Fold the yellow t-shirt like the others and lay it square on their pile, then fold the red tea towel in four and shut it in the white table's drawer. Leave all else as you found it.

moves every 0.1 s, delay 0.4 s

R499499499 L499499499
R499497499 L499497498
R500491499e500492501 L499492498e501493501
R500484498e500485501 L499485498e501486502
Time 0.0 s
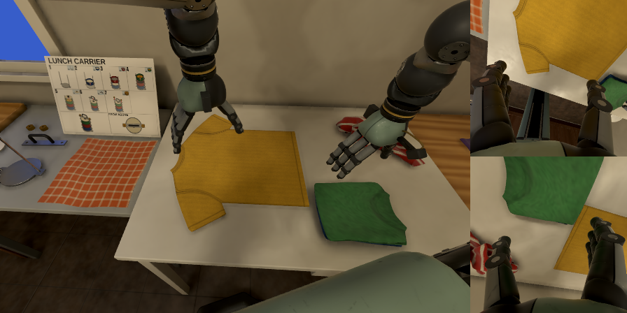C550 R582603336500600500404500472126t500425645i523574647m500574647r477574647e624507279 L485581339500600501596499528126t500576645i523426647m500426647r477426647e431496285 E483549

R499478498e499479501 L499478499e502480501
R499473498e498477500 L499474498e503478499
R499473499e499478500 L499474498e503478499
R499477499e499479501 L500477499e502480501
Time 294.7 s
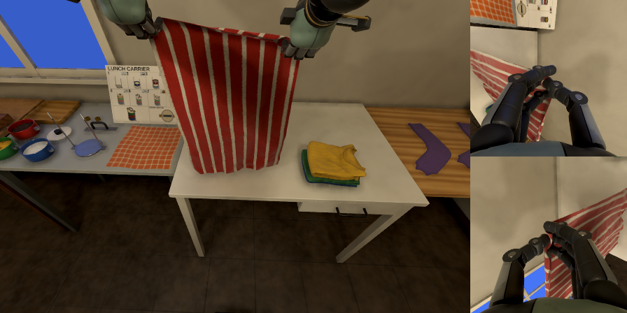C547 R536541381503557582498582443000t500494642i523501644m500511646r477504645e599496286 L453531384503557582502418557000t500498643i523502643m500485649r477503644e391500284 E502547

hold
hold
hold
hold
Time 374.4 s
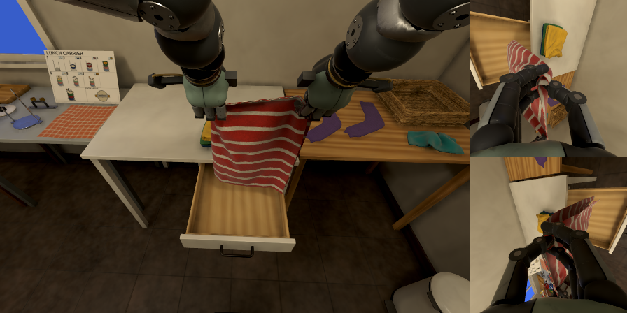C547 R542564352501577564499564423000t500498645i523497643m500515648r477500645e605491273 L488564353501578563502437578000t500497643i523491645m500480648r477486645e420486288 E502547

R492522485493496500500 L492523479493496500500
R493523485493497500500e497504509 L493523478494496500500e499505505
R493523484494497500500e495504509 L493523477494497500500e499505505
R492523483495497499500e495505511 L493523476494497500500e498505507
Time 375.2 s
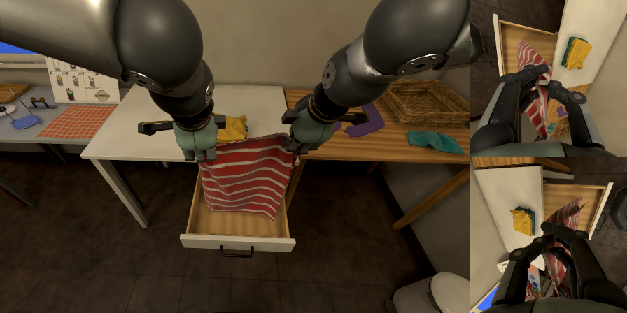C547 R535582341496588548507548413000t500498645i523497643m500515648r477500645e603494280 L482582336496587548493452587000t500497643i523491645m500480648r477486645e418489292 E502547

R499520495496498500500 L498520493496498499500
R499518501497500500500 L499518500
R499517506 L499517506499501500500
R500516510 L499516511
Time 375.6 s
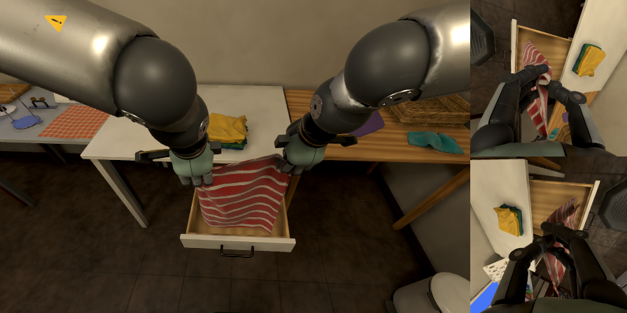C547 R532593335495591541511541410000t500498645i523497643m500515648r477500645e601496285 L479593328495591541489459590000t500497643i523491645m500480648r477486645e419492295 E502547

R501515513501501500500 L500515514
R501513515 L500514516500501500500
R500511515501501500500 L500512517
R500510516501502500500 L499510519501502500500
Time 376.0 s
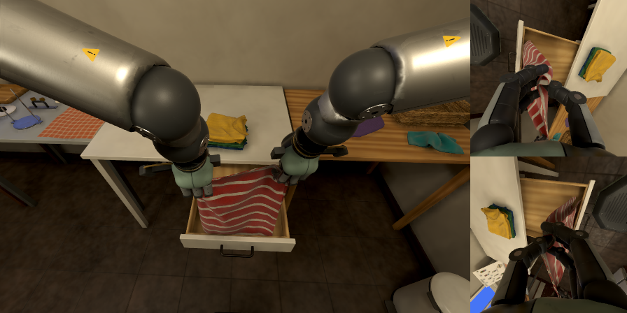C547 R532602335495593537512537408000t500498645i523497643m500515648r477500645e599501291 L479602328495593537488462592000t500497643i523491645m500480648r477486645e420497300 E502547

R500508517501503500500 L499508520502503500500
R500507518501503500500e493506508 L499507522502503500500e499508505
R500507519502503500500e493506508 L500506524e500508505
R501506520e494507508 L500506525501502500500e500509506
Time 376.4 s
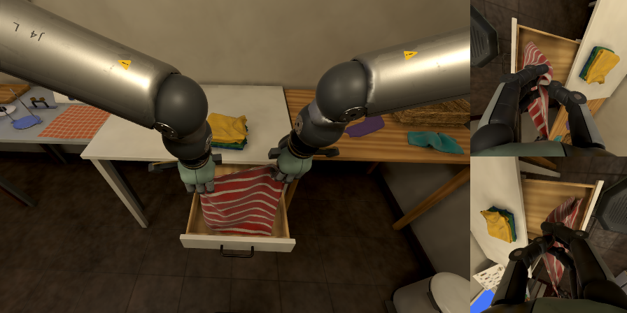C547 R532608342496593537511538408000t500498645i523497643m500515648r477500645e597505295 L479608335495593537489463592000t500497643i523491645m500480648r477486645e420503305 E502547

R501506521502502500500e494508508 L500507526502503500500e499510507
R500507520502503500500e494509509 L500507525502503500500e500510506
R500508520501503500500e494511510 L500508525502503500500e501511507
R501508520501503500500e497515511 L500508525e501511507
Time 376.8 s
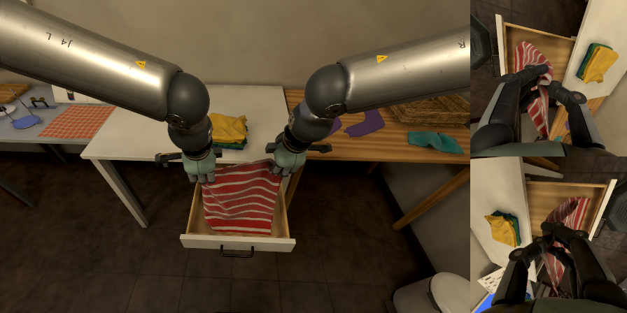C547 R532612350497592539507539408000t500498645i523497643m500515648r477500645e595508299 L479611345496592539492461592000t500497643i523491645m500480648r477486645e420506307 E502547

R501509520502503500500e499520511 L500509525502502499500e502512507
R501510520502502500500 L500510525502503500500
R501510520502502500500 L500509525501503500500e499518509
R500510520502503500500 L500510523501502500500e496523510
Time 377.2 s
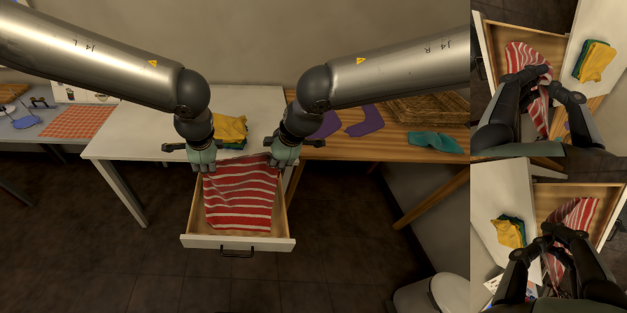C547 R533615360499591541504541409000t500498645i523497643m500515648r477500645e592512302 L479615357497591541496459591000t500497643i523491645m500480648r477486645e420510310 E502547

R500510520 L499511522502502500500
R500511519501502500500 L500512521502502500500
R501511518502502501500e497517508 L501512520
R501513518e499524509 L501513519502501499500e502519508
